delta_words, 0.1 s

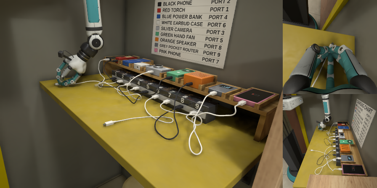R -364 281 901, -62 77 -14, 3 20 98, 7, tips 0 -13 146, 9 -4 144, 7 9 145, -4 9 144, -10 -5 144. Base. Camera 300, 2 34 94, 100 -5 0

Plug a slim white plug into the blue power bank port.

R up 9 tipaway 0 close 7t500504498i498502499m496495497r501495498l505503498 B500500500
